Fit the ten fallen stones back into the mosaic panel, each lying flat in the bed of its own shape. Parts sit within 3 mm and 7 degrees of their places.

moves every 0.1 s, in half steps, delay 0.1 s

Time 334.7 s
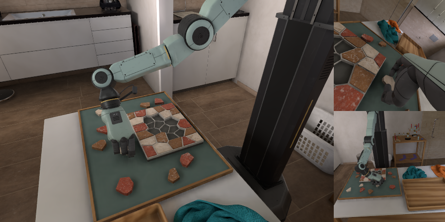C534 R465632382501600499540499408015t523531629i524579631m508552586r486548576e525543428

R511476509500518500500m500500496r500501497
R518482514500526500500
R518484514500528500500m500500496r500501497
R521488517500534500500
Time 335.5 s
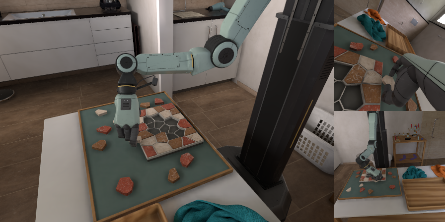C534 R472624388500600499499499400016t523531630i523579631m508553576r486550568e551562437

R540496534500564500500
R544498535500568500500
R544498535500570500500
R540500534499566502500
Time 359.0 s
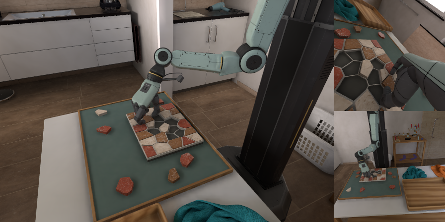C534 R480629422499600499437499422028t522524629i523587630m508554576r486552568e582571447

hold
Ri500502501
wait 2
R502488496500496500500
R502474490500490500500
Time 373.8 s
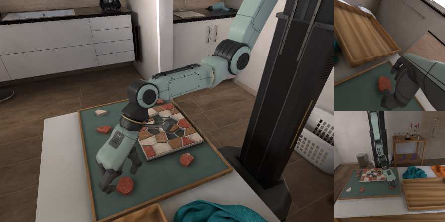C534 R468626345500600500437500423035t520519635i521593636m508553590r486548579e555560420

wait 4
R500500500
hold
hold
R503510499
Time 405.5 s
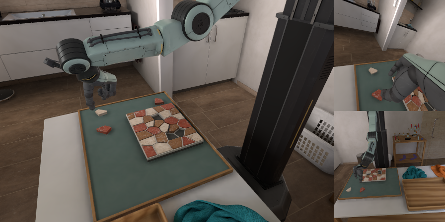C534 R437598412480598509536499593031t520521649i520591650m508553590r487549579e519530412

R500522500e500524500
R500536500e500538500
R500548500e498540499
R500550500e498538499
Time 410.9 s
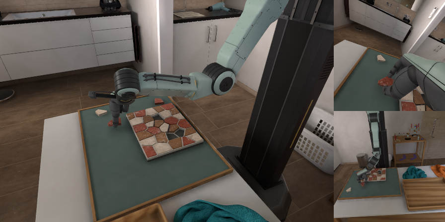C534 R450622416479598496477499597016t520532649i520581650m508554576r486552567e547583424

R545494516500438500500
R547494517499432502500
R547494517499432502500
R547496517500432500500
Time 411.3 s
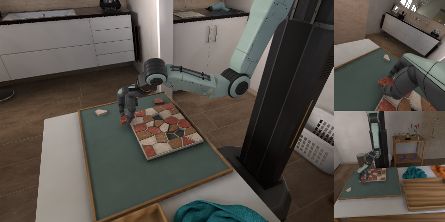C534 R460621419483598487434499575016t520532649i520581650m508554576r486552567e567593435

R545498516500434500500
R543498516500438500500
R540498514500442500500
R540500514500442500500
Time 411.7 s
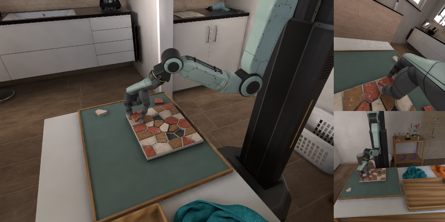C534 R470620422491598481406499534016t520532649i520581650m508554576r486552567e583596444

R540500514500442500500
R540500514498440499500
R541504515499438497500
R541504515501436498500
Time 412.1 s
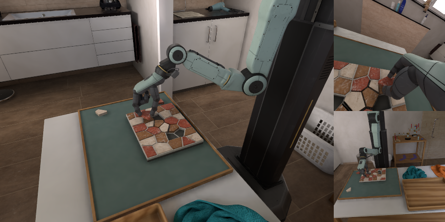C534 R480620425501598478401498489016t520532649i520581650m508554576r486552567e589597446

R539504512500440500500
R533508509501450498500
R523510507501464498500
R513508505499480497500
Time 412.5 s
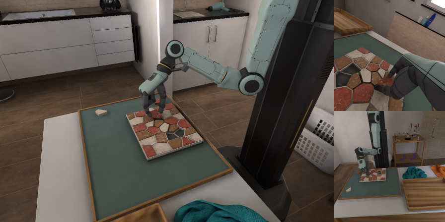C534 R488621428509598481414498450016t520532649i520581650m508554576r486552567e587597447

R506506502499490497500t501513497i502486497
R502504501t501509498i501491498
Rt501507499i501493499
Rr500499500
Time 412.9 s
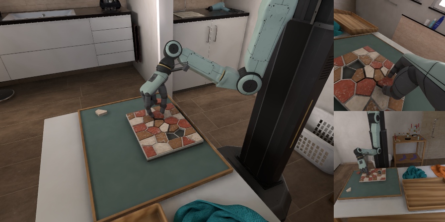C534 R490623428511598481417498444017t520532649i520581650m508554576r486552567e586597448

Rm500500501
Ri501492498
hold
hold
hold
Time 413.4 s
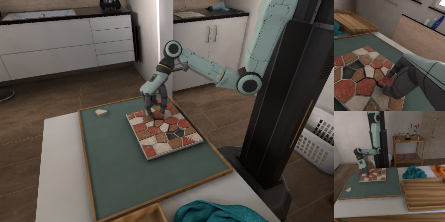C534 R490623428511598481417499444017t520531649i520581650m508554577r487551568e586597448

hold
R501502498
R501504498
R500504500
R500504500
hold
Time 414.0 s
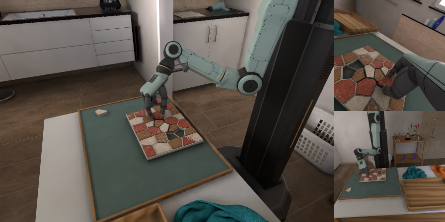C534 R490623428511598481417499444017t520531649i520581650m508554577r487551568e586597448

hold
Rt500508498r500500501
hold
hold
Rt500504499i500496499
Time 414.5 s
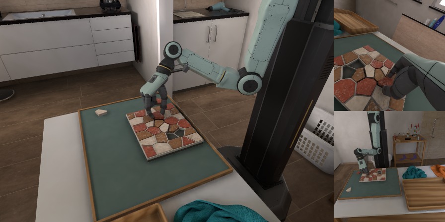C534 R490624428511598481417499444017t520531649i520581650m508554577r487551568e586597448

Rt500500501i500499500r500500499
Rt500499500i500501500
Rt500499500
Rt500498500i500501500
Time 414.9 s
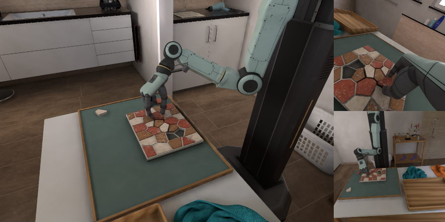C534 R490624428511598481417499444018t520531649i520583650m508554577r487551568e586597448

Rt500498500
Rt500495500i499503500
Rt500494500i500502500
Rt500494500
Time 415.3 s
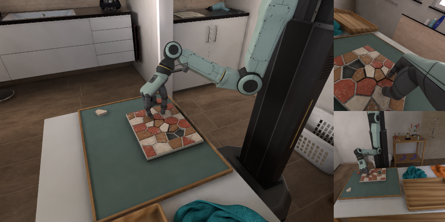C534 R490624428511598481417499444022t520528649i519585650m508554577r487551567e586597448

hold
hold
hold
R501488503t500497500i500501500m500499502r500499502
R501474509502502501500t500496500i500502500m500499506r500499506
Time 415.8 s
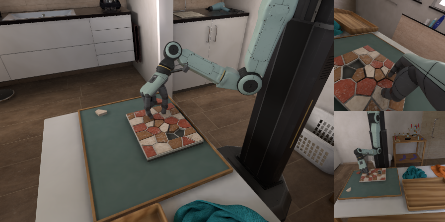C534 R490624428511598481417499444026t520525649i520586650m508554577r487551567e586597448

R500468530506508502500t500499500m500500507r500499506
R501470556509514504500t500502500m500500507r500499507
R501480581510518506500m500499506r500499506
R502494596514522508500r500499505
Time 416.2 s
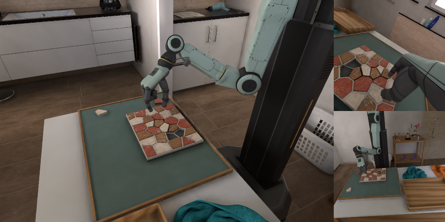C534 R490617435508598485414499449029t520523649i520588650m508553584r487550575e586597448

R500506600517524507500m500500503
R500516595517522505500
R500524578516518504500
R501528556512514503500
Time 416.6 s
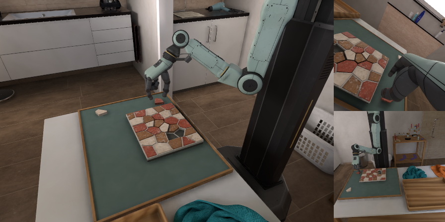C534 R489618457501600494407499464027t520524649i520588650m508552589r487549579e589597448

R500522530
R500516511504502502500
R499508502
hold
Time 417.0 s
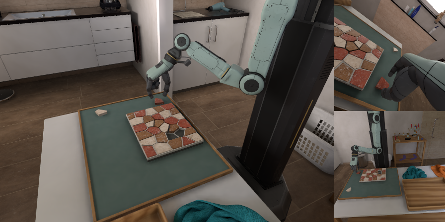C534 R489623465499600499404499470027t520524649i520588650m508553589r487549579e591597448

hold
hold
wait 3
R501510498500504500500
R501520498500508500500
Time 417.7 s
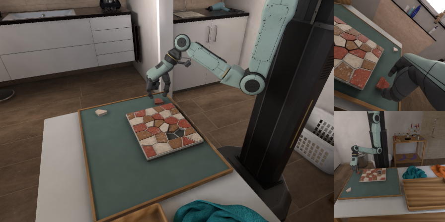C534 R489623465499600500404499470027t520524649i520588650m508553589r487549579e591597448

R501524498
R501522498500502500500
R498518499
R498510499
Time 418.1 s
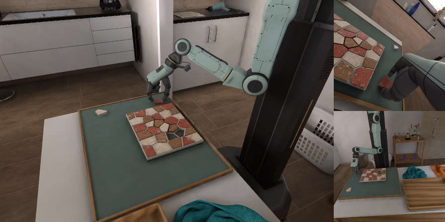C534 R489627465499600500403499474027t520524649i520588650m508553589r487549579e594597447

R500504500
hold
hold
Rt500502500i500497500
Rt499505500i500494500
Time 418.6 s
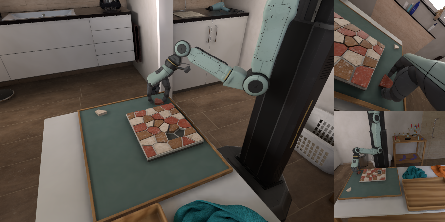C534 R489629465499600500403499474027t520524649i520588650m508553589r487549579e594597446

Ri500494500
Rt500506500i501493500
Rt500506500i501493500
Ri501493500
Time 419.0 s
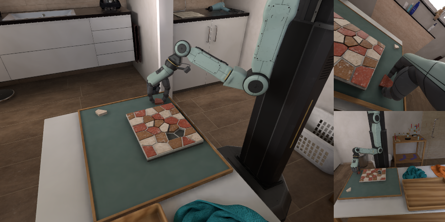C534 R489629465499600500403499474021t519527649i520582651m508553589r487549579e594597446

Rt500503499i500495499
Rt500509498i501489497m500500498r500500498
Rt501515496i502484495m500500496r500500496
Rt502517496i503484495
R500500500t502518496i503484496m500500496r500500497
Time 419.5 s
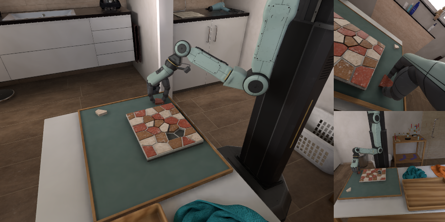C534 R489629465499600500403499474017t519529649i520579650m508553586r487549576e594597446

R500486500t501517496m500500496r500500497
R500472496t501515497i501486497m500500496r500500497
R505462472500498500500t501510498i501491498m500500496r500501497
R513462443500494500500t501508499i500492498m500500496r500501497
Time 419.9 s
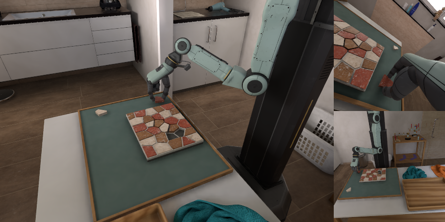C534 R490625464499600500403499474017t519530649i520579651m508553581r487549573e593597447

R518470414500492500500t501509498i501491497m500500497r500501497
R522482394500490500500t501511498i501489497m500501497r500501497
R525490387500488500500t502513497i502488497
R525494387498488499500t502514497i502487497r500501498
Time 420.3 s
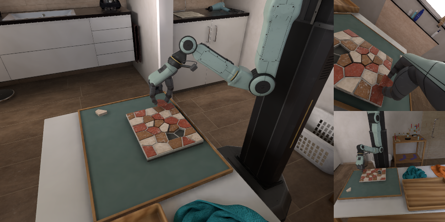C534 R494620444499600501405499468018t519529649i520579650m508554577r487550569e598597446

R524498389498488499500t502516496i502485496m500500499r500501499
R523500391498490499500t502517496i503483495
R523504393497490501500
R522508394497490501500
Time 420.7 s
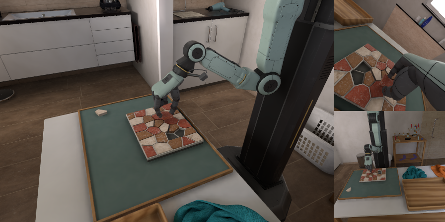C534 R499619419499600501408500460017t520530649i521579650m508554576r487551567e603597447

R518510408496490498500t501516496
R514512428496492498500
R508512454
R505512476497498501500
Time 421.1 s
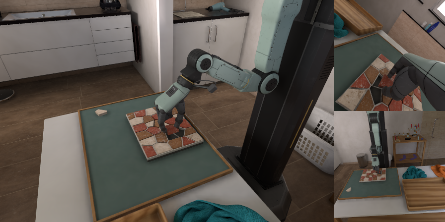C534 R504621400500600500411500454017t520530649i521579650m508554576r487551567e602597449

Rt502515497i502485496
R501502498t501510498i501490498
R498500499t501508499i501492499
Ri501492498
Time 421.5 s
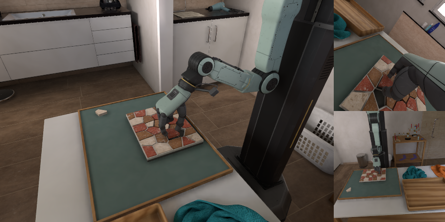C534 R504623398499600499411499454018t520530649i521580650m508554576r487551567e602597450

Rm500500501
Rr500500501
hold
hold
hold
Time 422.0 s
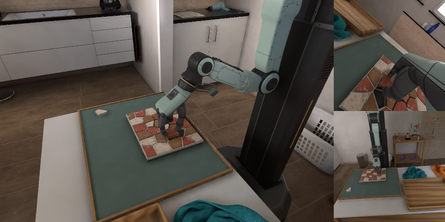C534 R504623398499600499411499454018t520529649i521579650m508554577r487551568e602597450

R501502503
R503504503502502501500
R502504501
R500504500
hold
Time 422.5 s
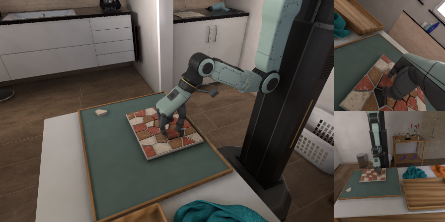C534 R504623399499600500411499455018t520529649i521579650m508554577r487551568e603597450

hold
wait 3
Rt500505499i500496499
Rt500501500i500499500
Rt500499500i500501500
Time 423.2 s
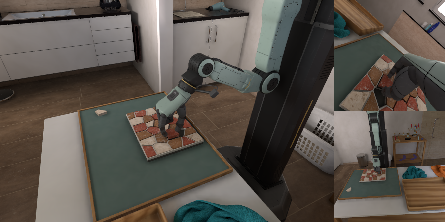C534 R504624399499600500411499455019t520529649i520580650m508554577r487551568e603597450

Rt500499500
Rt500499500i500501500
Rt500499500i500501500
Rt500497500i499505500m500499504r500499504
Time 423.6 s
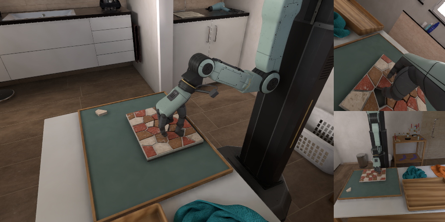C534 R504624399499600500411499455020t520528649i520581650m508554577r487551568e603597450

Rt500498500
Rm500499505r500498504
Rm500500506r500498505
Rt500501500m500500507r500499506
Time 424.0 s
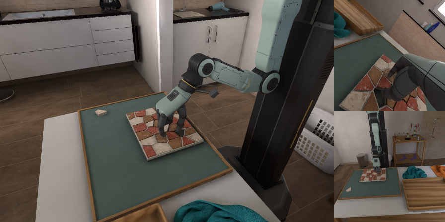C534 R504624399499600500411499455024t519526649i519586650m508553581r487550572e603597450

Rm500500503
Rm499500503r500500503
Rm499500503
hold
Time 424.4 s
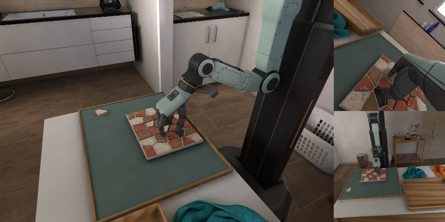C534 R504624399499600500411499455024t519526649i519586650m508552587r487549579e603597450

R497492501
R494480504500498500500
R475472514500494500500
R446474527501488498500
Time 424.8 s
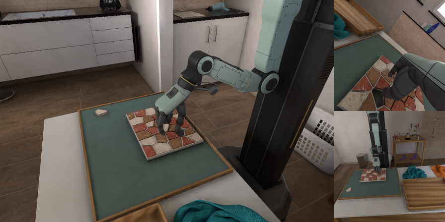C534 R503621400499600500412499453024t519526649i520586650m508552589r487549579e602597450

R420482543501484498500
R400486554500480500500
R390490558500478500500
R389494560500478500500
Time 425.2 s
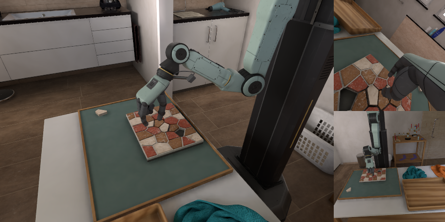C534 R484617410499600499419499442024t519526649i520586650m508552589r487549579e586597445

R389500560500478500500
R389502560499478502500
R394502558501480503500
R403504553501480503500
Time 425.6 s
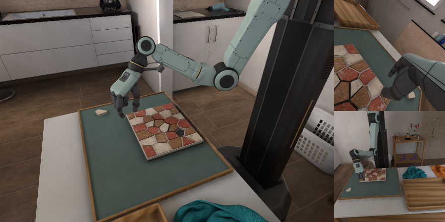C534 R458617423500600499430499428024t519526649i520586650m508552589r487549579e560591447

R409508547499482502500
R420510543500484500500
R428510538502486501500
R432510535501488503500
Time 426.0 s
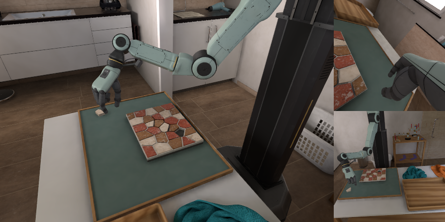C534 R439619434501600499441499419024t519526649i520586650m508552589r487549579e538580452

R442512530501490503500
R448516526501490503500
R462518519499492502500
R478514511
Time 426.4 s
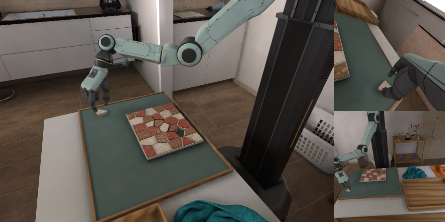C534 R427621440500600499448499415024t519526649i520586650m508552589r487549579e524568457

R492510503502500501500
R500504500
hold
hold
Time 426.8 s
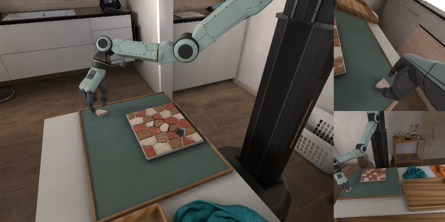C534 R424624441500600499449499414024t519526649i520586650m508552589r487549579e520564458

hold
hold
hold
R500508500499500502500
R498518499
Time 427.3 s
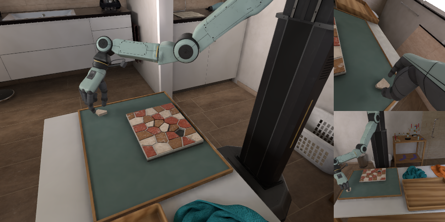C534 R424624441500600499449499414024t519526649i520586650m508552589r487549579e520565458

R500522500
R500520500
R500516500
R500508500
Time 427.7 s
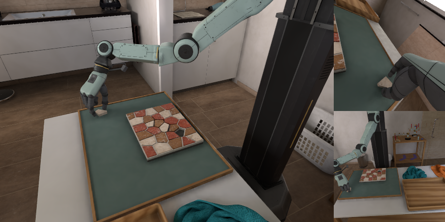C534 R424628441499600499449499414024t519526649i520586650m508552589r487549579e520565458

hold
R500502500
hold
Rt500500499
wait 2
Rt500502500i500497500
Rt500504501i501493500
hold
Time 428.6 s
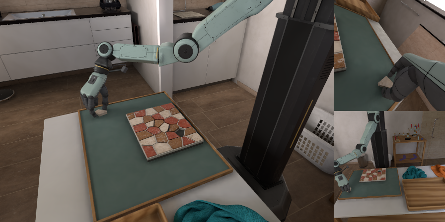C534 R424629441499600499449499414024t520526648i520586650m508552589r487549579e520565458

Rt500505500i501493500
Rt500507500i500493500
Rt500507499i500493499
Rt500505499i500496499
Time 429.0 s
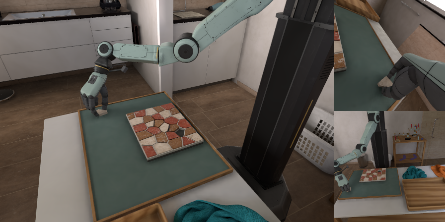C534 R424629441499600499449499414018t520529649i521579651m508552589r487549579e520564458

Rt500510497i501491497m500500498r500500498
Rt501516496i502486496m500500496r500500496
Rt501518495i502485495
R500498500t501516496i502487496m500500496r500500497
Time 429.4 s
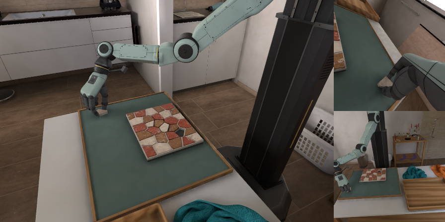C534 R424629441499600499449499414015t519530649i521576650m508552587r487549577e520564458

R500486500t501513497i502488497m500500496r500500497
R503472499500502500500t501508498i501492498m500500496r500500497
R518474492500510500500t501507499i501493498m500500496r500501497
R535484484500518500500m500500496r500501497
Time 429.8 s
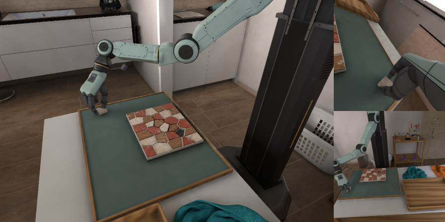C534 R424627441499600499449499414014t519531649i521576650m508553583r487549574e521565458

R544490481500520500500t501510499i501491498m500500496r500501497
R548490479500522500500t501512498i501490498r500501497
R556492475500526500500t501513497i502488497m500501498
R560494475500528500500t501514497i502486496m500501498r500501498
